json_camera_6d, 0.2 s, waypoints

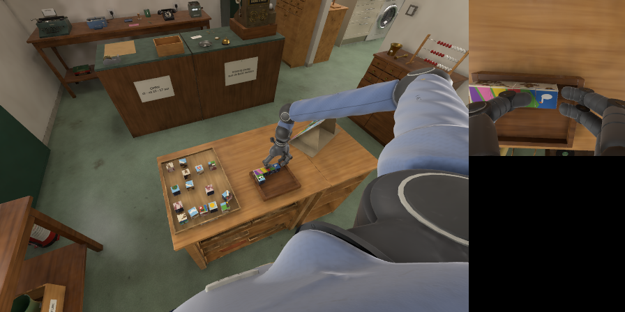R 242 53 1123, 2 66 75, 93 -29 23, 47, tips 0 -37 159, 15 33 160, -15 32 160. Base. Head -28 50. Camera 958, 0 -64 -77
{"arm": {"position": [0.242, 0.053, 1.123], "rotation": [-0.366, -0.698, 0.615, 0.930, -0.287, 0.229], "gripper": 0.047, "thumb": [0.000, -0.037, 0.159], "index": [0.015, 0.033, 0.160], "middle": [-0.015, 0.032, 0.160]}, "base": [0.000, 0.000, 0.000], "head": [-0.488, 0.874]}

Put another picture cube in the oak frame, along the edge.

{"arm": {"position": [0.241, 0.047, 1.116], "rotation": [-0.366, -0.698, 0.616, 0.930, -0.288, 0.227], "gripper": 0.049, "thumb": [0.000, -0.038, 0.160], "index": [0.015, 0.033, 0.161], "middle": [-0.015, 0.033, 0.160]}, "base": [0.000, 0.000, 0.000], "head": [-0.487, 0.874]}
